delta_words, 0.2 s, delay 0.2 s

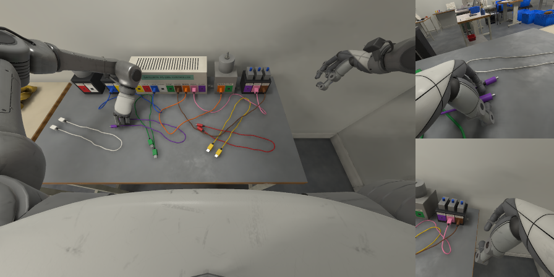R 391 342 411, -33 94 9, 26 0 96, 13, tips 16 30 122, 18 71 123, 7 47 80, -11 44 71. L -424 564 405, -41 91 0, 0 0 100, 13, tips 16 -30 122, 18 -71 124, 7 -47 80, -11 -43 71. Base. Head 0 62. Camera 1391, 0 88 47, 100 0 0

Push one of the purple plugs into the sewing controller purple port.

R right 1 close 1t500500500i499500500m500500500r500500499 L down 9 near 1 tipaway 0 open 1t500500500i500500500m500500500r500500500 B500500500
